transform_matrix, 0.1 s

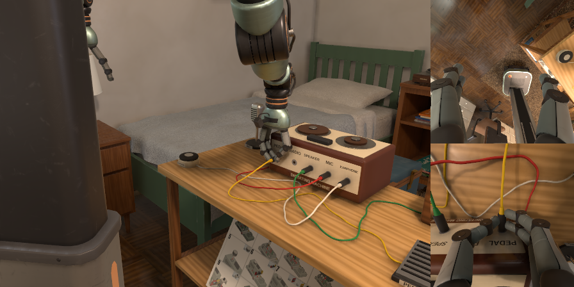R 508 -329 67, 0 0 -100, 62 79 0, 6, tips 0 -12 144, 12 12 146, -12 11 146. L 585 253 276, 0 0 -100, 0 -100 0, 126, tips 0 75 145, 12 -74 147, -12 -74 147. Base. Camera -523 -309 476, 93 14 -34, 14 -99 -1
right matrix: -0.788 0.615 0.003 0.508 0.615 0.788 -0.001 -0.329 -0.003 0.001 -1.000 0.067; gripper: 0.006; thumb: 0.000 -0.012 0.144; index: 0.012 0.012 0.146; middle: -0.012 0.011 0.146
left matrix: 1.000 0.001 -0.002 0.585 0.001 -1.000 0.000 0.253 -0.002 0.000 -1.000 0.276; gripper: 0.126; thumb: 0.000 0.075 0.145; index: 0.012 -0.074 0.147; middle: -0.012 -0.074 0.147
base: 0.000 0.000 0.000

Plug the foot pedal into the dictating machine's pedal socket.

right matrix: -0.788 0.616 0.001 0.507 0.616 0.788 0.002 -0.328 0.001 0.002 -1.000 0.067; gripper: 0.000; thumb: 0.000 -0.008 0.142; index: 0.012 0.008 0.145; middle: -0.012 0.008 0.145
left matrix: 1.000 0.001 -0.003 0.585 0.001 -1.000 0.000 0.254 -0.003 0.000 -1.000 0.276
